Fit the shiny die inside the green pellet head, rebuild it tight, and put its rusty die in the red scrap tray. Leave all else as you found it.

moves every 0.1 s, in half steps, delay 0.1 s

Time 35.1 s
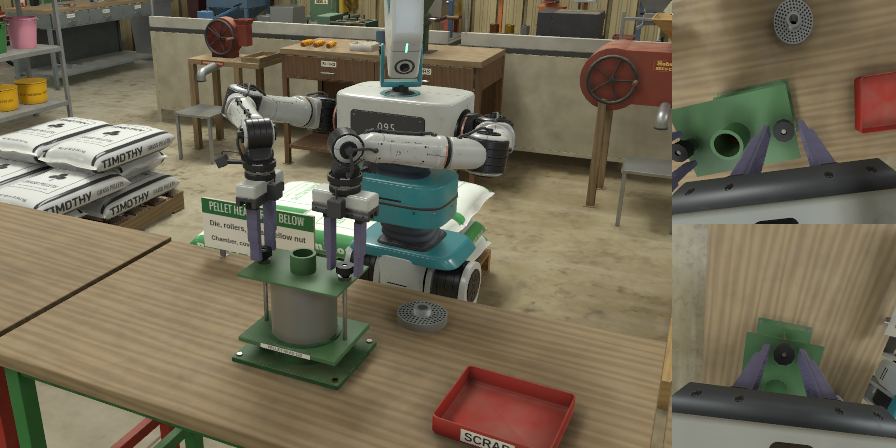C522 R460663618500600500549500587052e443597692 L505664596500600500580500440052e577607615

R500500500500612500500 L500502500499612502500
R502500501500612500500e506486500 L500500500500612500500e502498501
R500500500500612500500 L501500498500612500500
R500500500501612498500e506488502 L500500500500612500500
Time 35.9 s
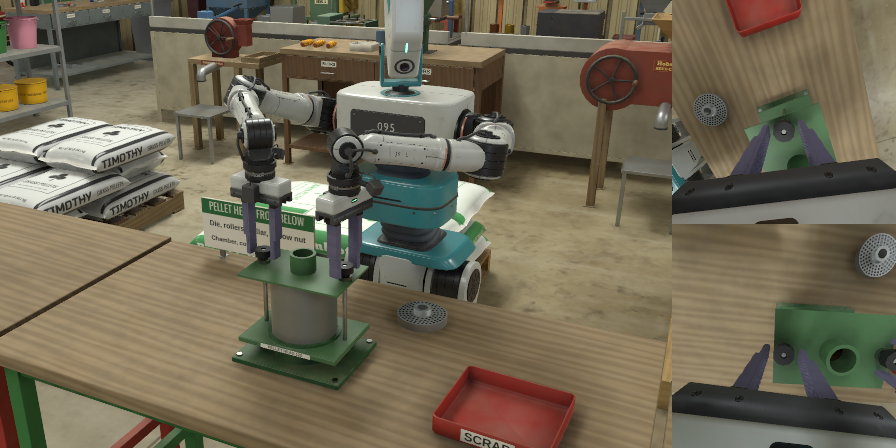C522 R461664618500600500585500448052e446592692 L505664596500600500438500422052e576608615

R500502500498612499500 L500500500499612502500
R500500500500604500460e508486502 L500500500500604500460e501498502
R500500500500564500460 L500500500498564499460
R500498500500522500460 L500500500500522500460
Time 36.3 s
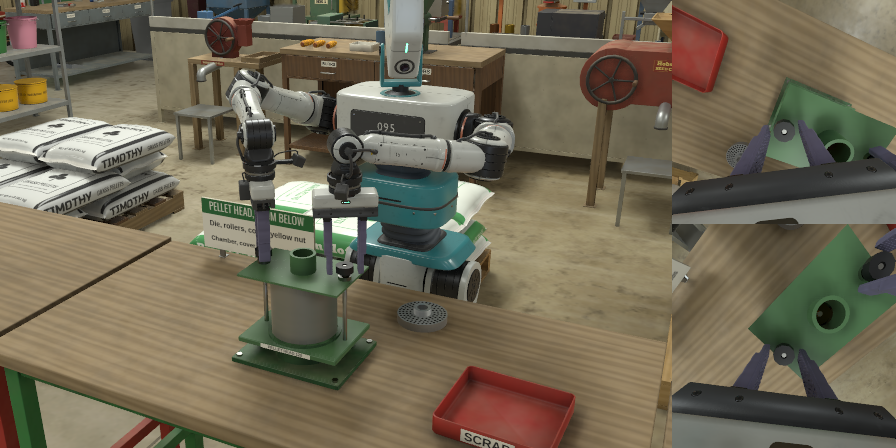C522 R461664618500600500513500401052e447589692 L505664596500600500400500499052e576608615

R500500500500502500460
R498500499500500500490 L500500500500500500465
R498500499500500500490
R498500499500492500490 L500500500500492500500
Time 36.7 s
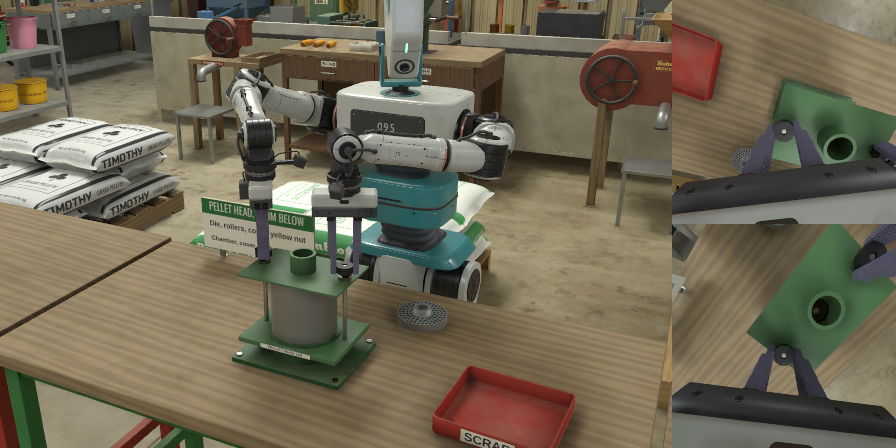C522 R461664618500600500509500400034e448589692 L505664597500600500400500504034e576608615

R500500500500452500500 L500500500500452500500
R500500500500410500500e494510500 L500500500500410500500
R500498500500392500500 L500500500500392500500
R500498500500388500500e494512498 L500500500500388500500e500494500
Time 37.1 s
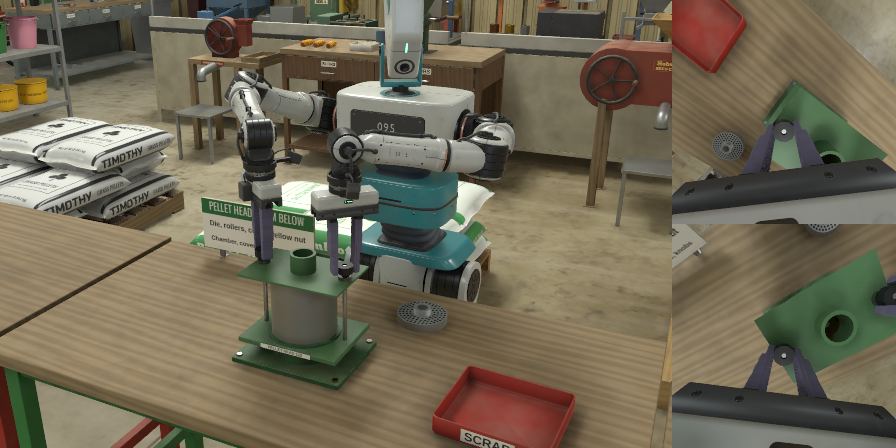C522 R461664618500600500552500415034e447590692 L505664597500600500409500459034e576608615

R500498500500388500500 L500500500501386498500
R501498498500388500500e494514498 L500498500501388498500
R501498498500388500500 L500498500501388498500
R501498498500388500500e499508498 L500498500501388498500e499492502
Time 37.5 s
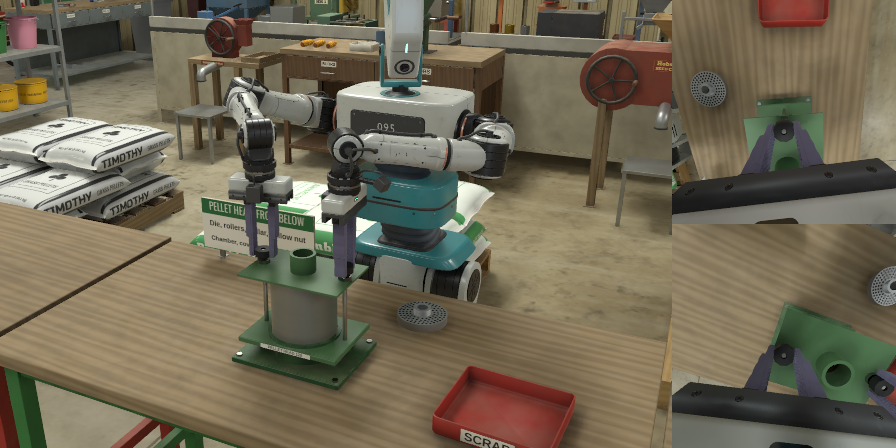C522 R461664619500600500599500483034e445593692 L505664596500600500471499404034e577608615

R501498498500388500500 L500498500501388498500
R501498498500388500500 L500498500502388499500
R501498498500388500500e499506498 L500498500502388499500e499494502
R501498498500386500500 L500498500502386499500
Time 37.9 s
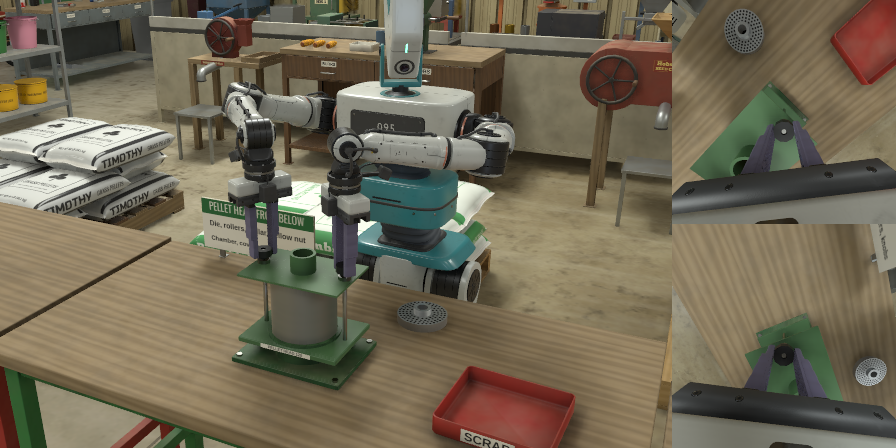C522 R460664619500600500577500563034e444596692 L505664596500600499554499416034e577607615

R501498498500386500500 L500498500502386499500
R501496498500388500500e501506498 L500498500502388501500
R501496498500388500500 L500498500502388501500e498490501
R502496501500388500500 L500496500502388501500
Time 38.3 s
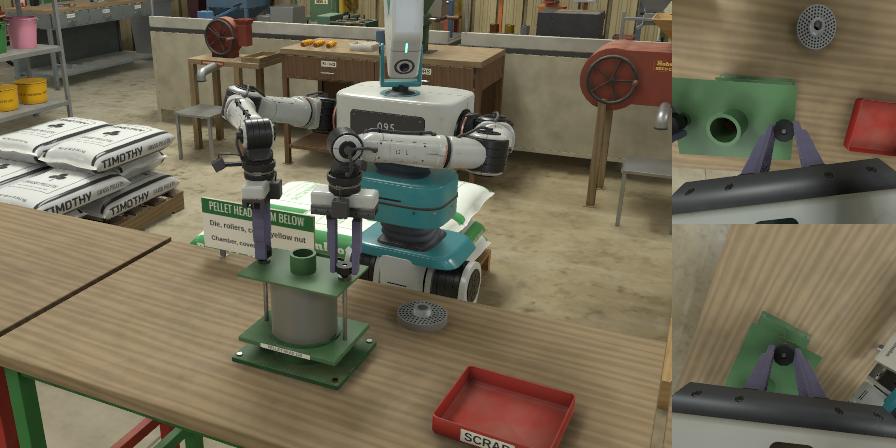C522 R460663618500600500502500600034e443598692 L505664596500600499599500486034e577606615

R502496501500388500500 L500496500502388501500
R502496501500388500500e500500500 L500496500502388501500
R502496501500388500500 L500496500502388501500
R502496501500388500500 L500496500502386501500e499488502
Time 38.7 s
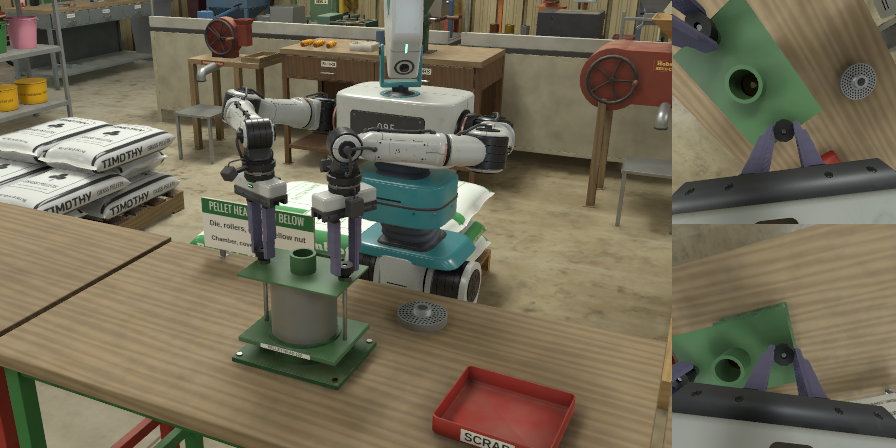C522 R461663618500600500426500567034e443599691 L505664596500600499576500565034e577605615

R500502500500388500500 L500498500502386501500
R500500500500396500500 L500500500500396500500
R500500500500436500500 L502500501500436500500
R500500500500478500500 L500500500500478500500
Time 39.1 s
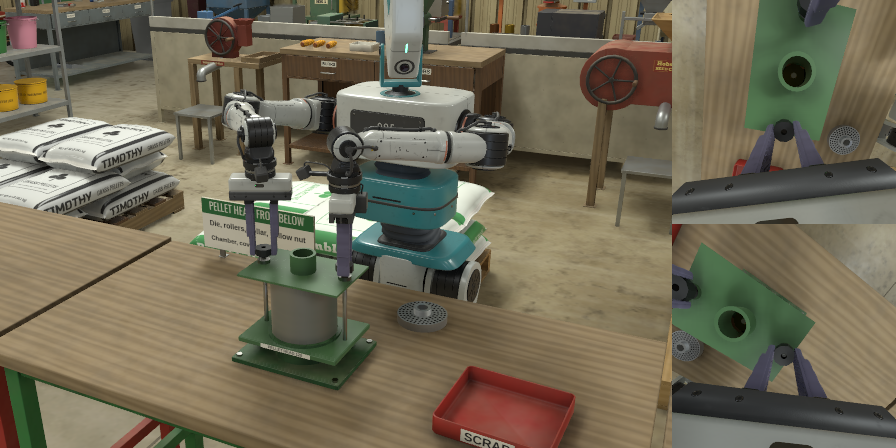C522 R461663618500600500400500496034e443601691 L505663596500600500507500600034e577603616

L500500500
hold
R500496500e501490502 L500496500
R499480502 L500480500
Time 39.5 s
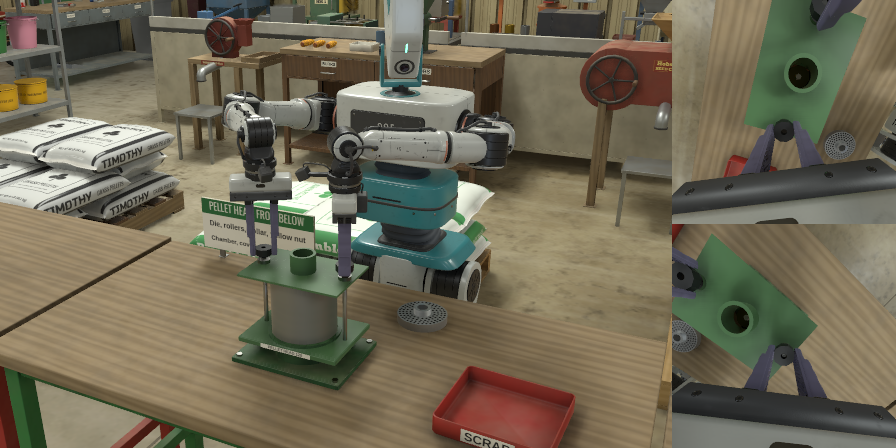C522 R461663618500600500400500492034e443602691 L505663596500600500503500600034e577603616

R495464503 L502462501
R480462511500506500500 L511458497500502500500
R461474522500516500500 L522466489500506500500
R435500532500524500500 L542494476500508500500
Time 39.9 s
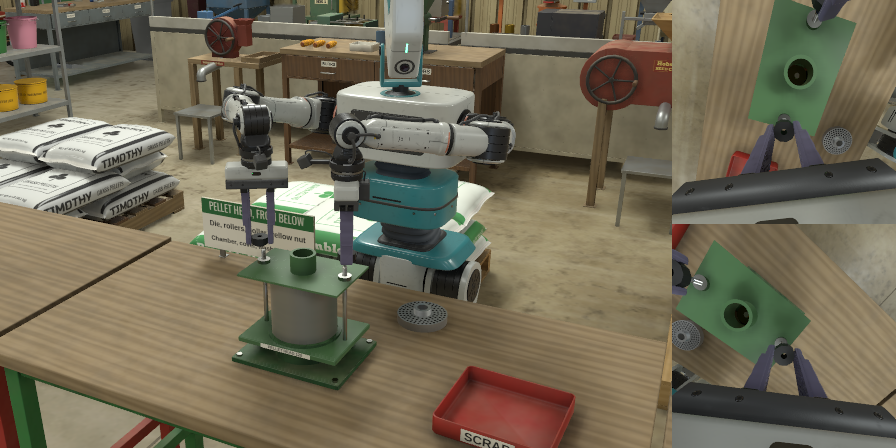C522 R458656620500600500400500495035e442598692 L506656596499600500504500600034e577601616

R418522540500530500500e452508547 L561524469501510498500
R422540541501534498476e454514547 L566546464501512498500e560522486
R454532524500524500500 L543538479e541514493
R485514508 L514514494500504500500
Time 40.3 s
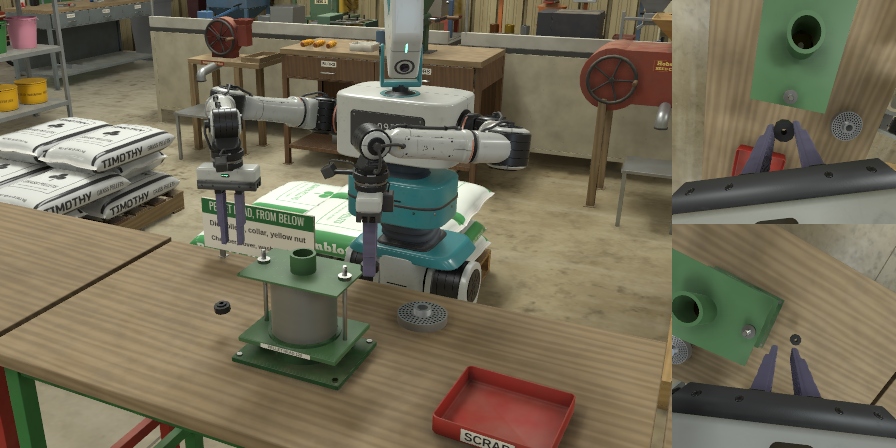C522 R442661628500600500402501518024e433599702 L519661589500600500512500599034e588603614

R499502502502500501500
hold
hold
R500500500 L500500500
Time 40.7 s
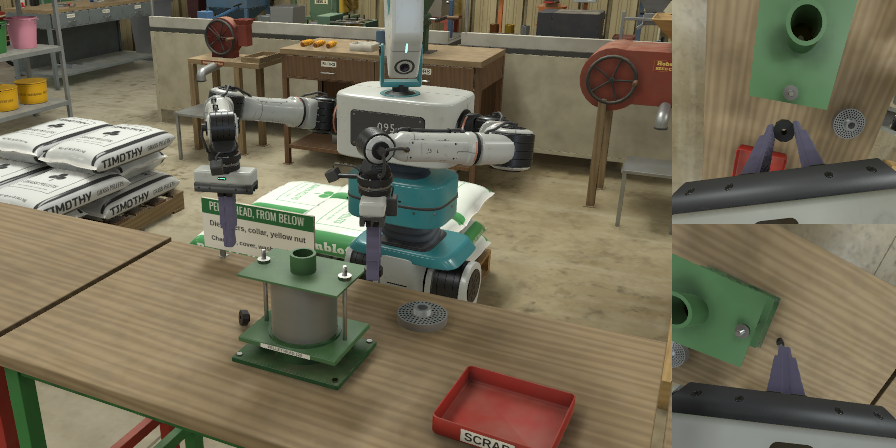C522 R441662628500600500402500519000e432600703 L519662589500600500513500599034e590603614

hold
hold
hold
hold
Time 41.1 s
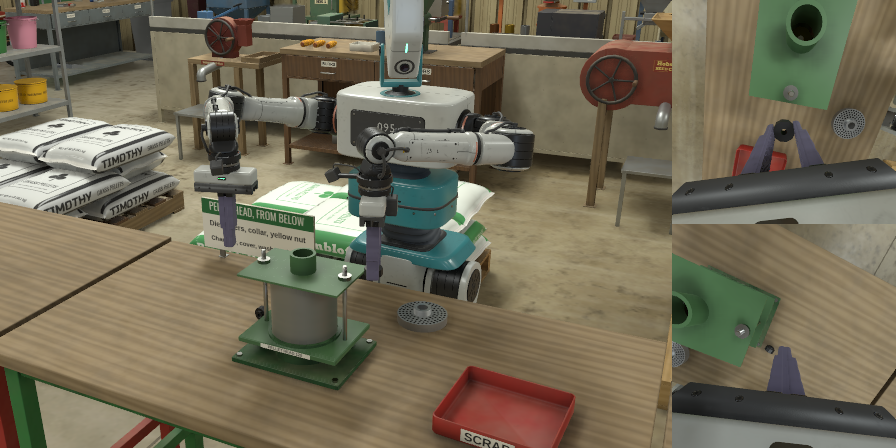C522 R441662628500600500402500519000e432600703 L519662589500600500513500599034e589603613

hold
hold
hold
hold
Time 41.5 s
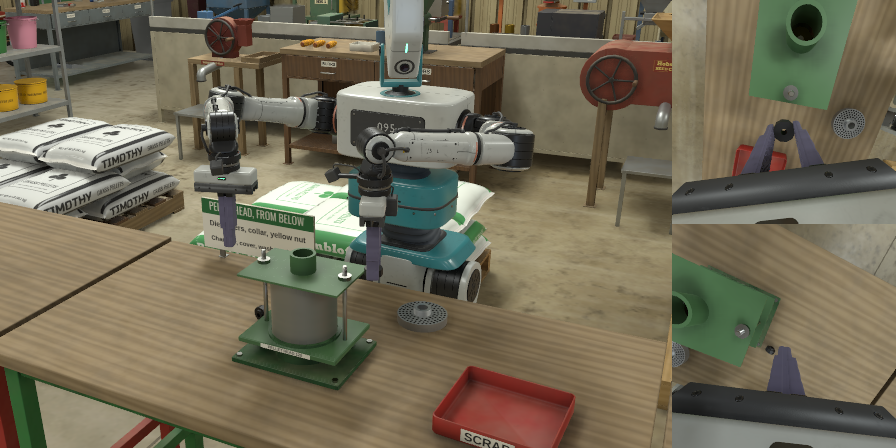C522 R441662628500600500402500519000e432600703 L519662589500600500513500599034e590603613

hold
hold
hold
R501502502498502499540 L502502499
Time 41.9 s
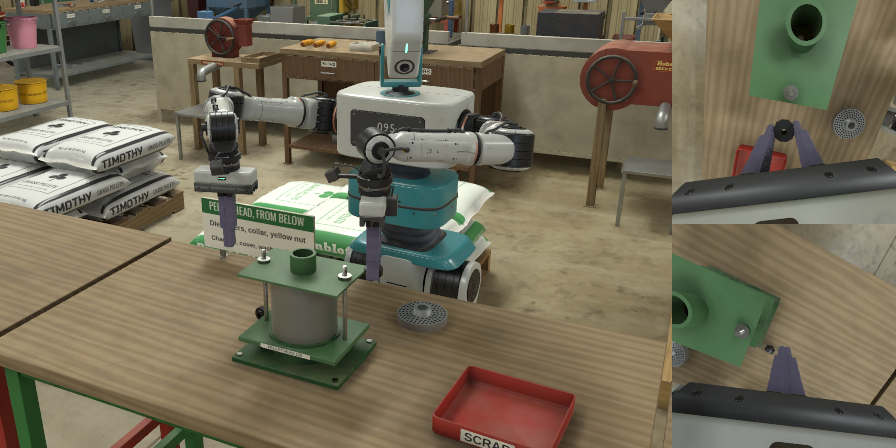C522 R441662628500600500402500519000e432600703 L519662589500600500513500599034e590603613

R514510516493504502540 L510520494500504500500
R530520535486508504540 L519542491500508500500
R540532549478514506539 L529562485500512500500
R545542554473518507500 L534572482499516502500
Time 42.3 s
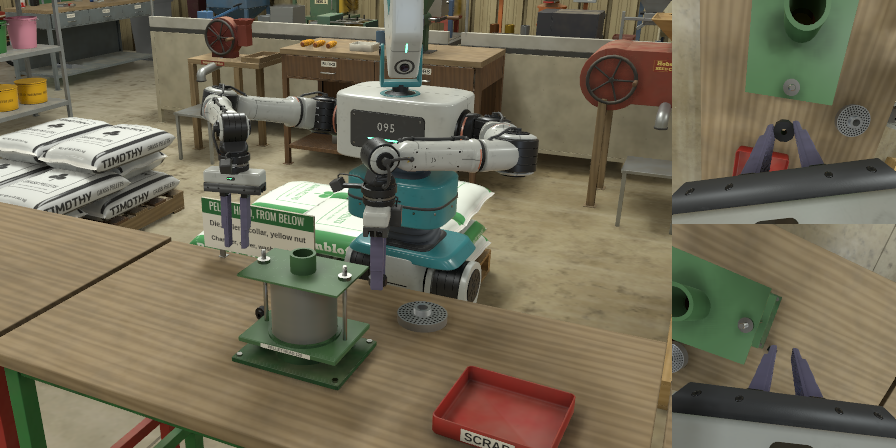C522 R445665634497600492403499524038e427601709 L522668588500600500517500599034e592606613

R547552555468520510500 L536580481499520502500
R546558552466522511500e473516559 L539584480500520500500
R542564549465522513500e483518537 L539584480498520499500
R536570543465522515500e493532509 L537584479498522499500e525532499
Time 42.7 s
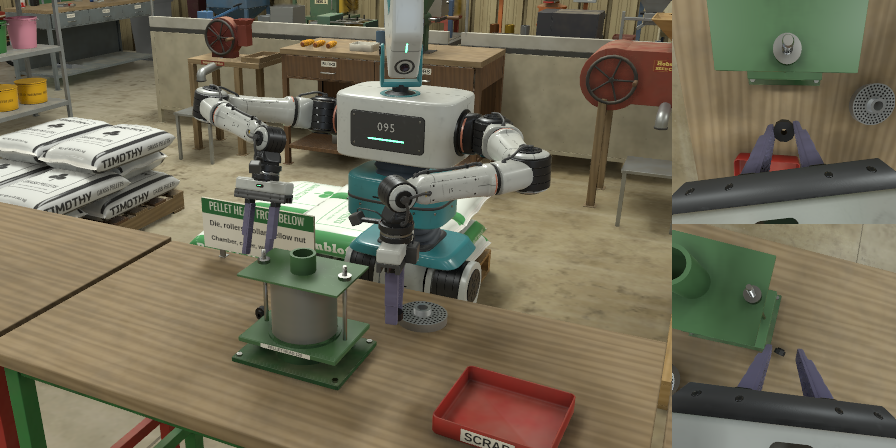C522 R455677645486594469408499539045e419604724 L531687584500600500531500595034e599615612

R528578535466522518500e502554480 L536586481500522500500e518530501
R518582524468522518500 L534586481500520500500
R509578511470520517500 L530578483500516500500
R502572501475516514500 L522568488500512500500
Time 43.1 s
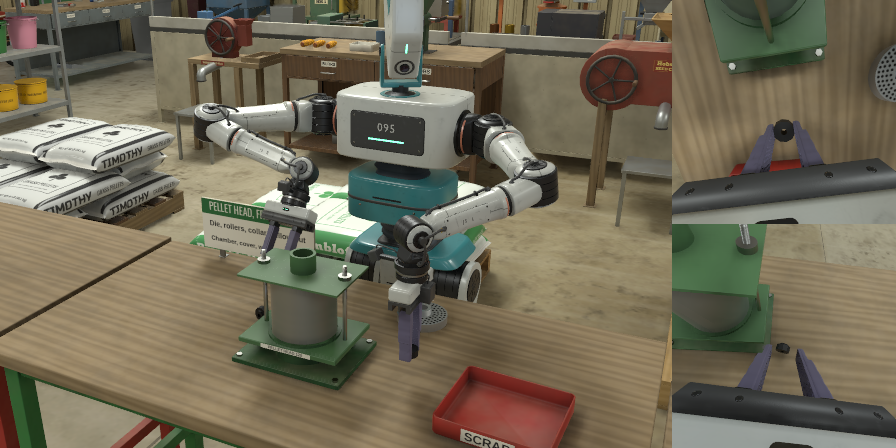C522 R460695652467581451416499554045e419615721 L539705579500600500546500589034e603622613

R497556495483512510500 L512552495
R495538495490508507500 L502538499
R495524496495504505500 L500524500
R497518497497502503500 L500516500
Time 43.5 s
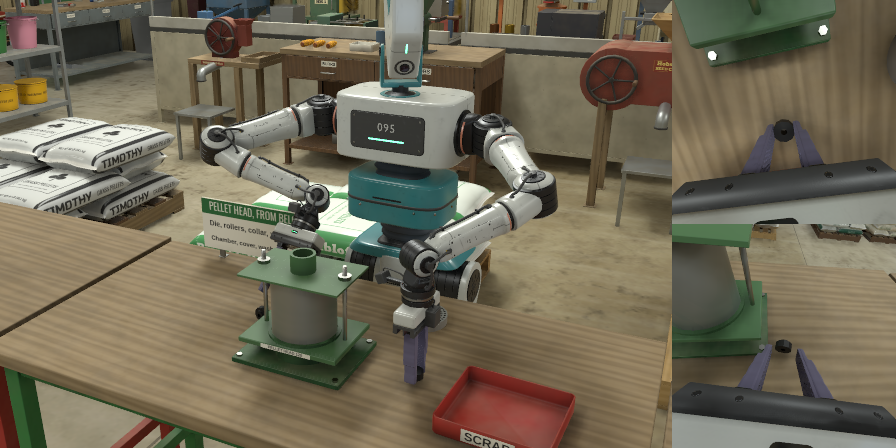C522 R460706652458572445421500561045e423629714 L541716578500600500550500587034e604628613

R497510497 L500508500
L500506500500500500518
hold
hold
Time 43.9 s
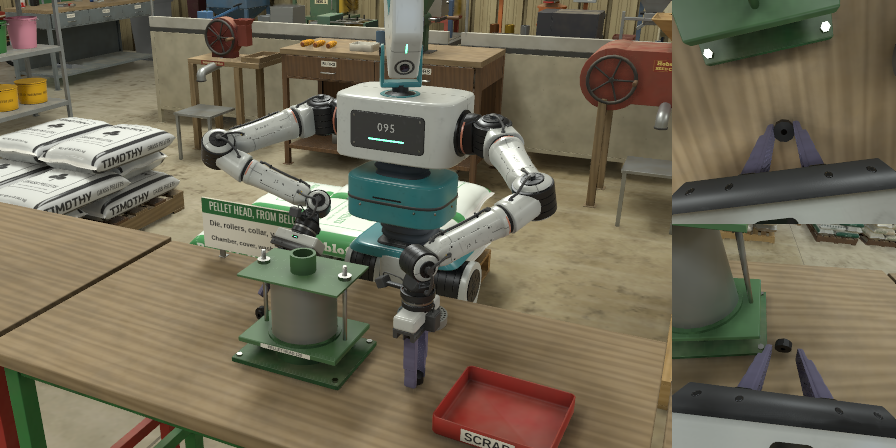C522 R459708651456571444421500561045e424631713 L541718578500600500550500587034e603629613

hold
hold
hold
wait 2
R491516489
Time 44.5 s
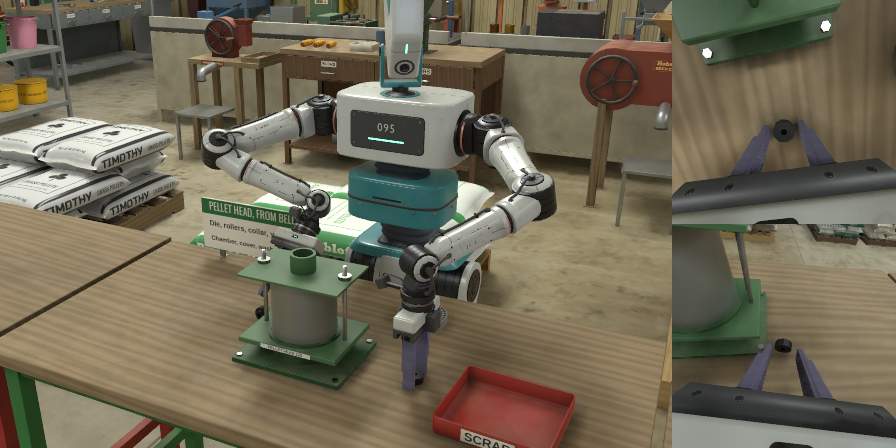C522 R459708651456571444421500561045e424631713 L541718578500600500550500587052e603629613

R481530478
R482532476
R486524482
R491516487
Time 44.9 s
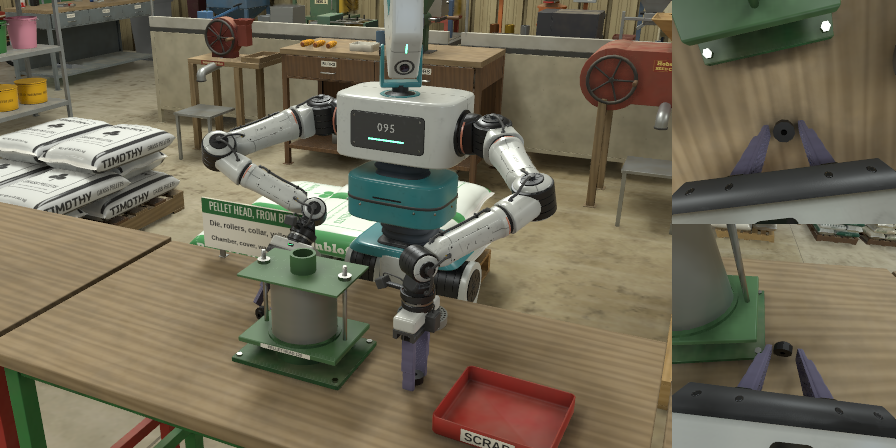C522 R456713648456571444421499561045e424632713 L541718578500600500550500587052e603629613

R494510492
hold
R498502499
R500500500499500498460
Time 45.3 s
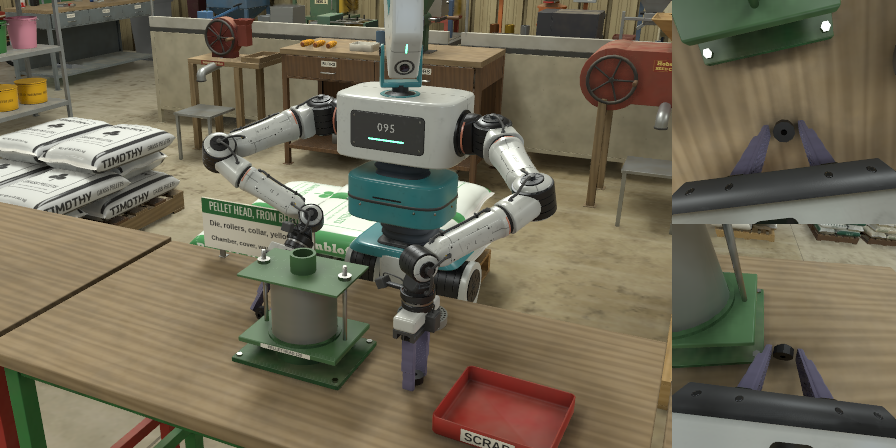C522 R455715646456571444421500561045e424633713 L541718578500600500550500587052e603629613

R500500500500500500460
R500500500500500500460
R500500500500500500460
hold
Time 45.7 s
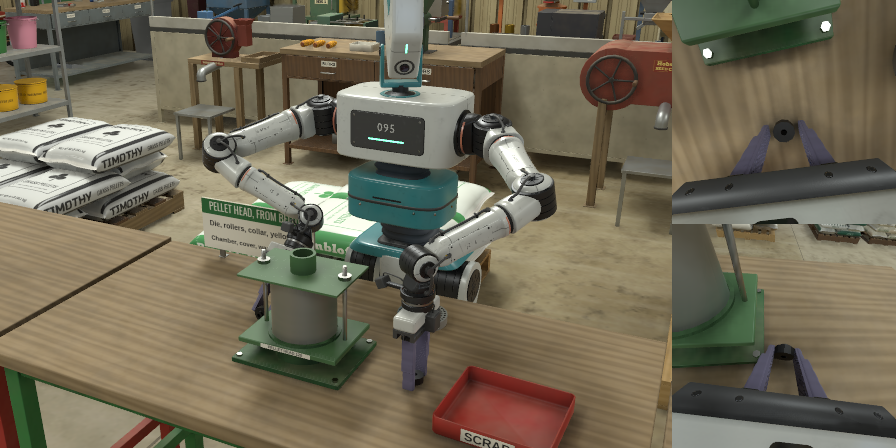C522 R455715646457571444421500561034e424633713 L541718578500600500550500587052e603629613

hold
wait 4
R500482500
R501460502e493472502
R499438504503506497500e494458500
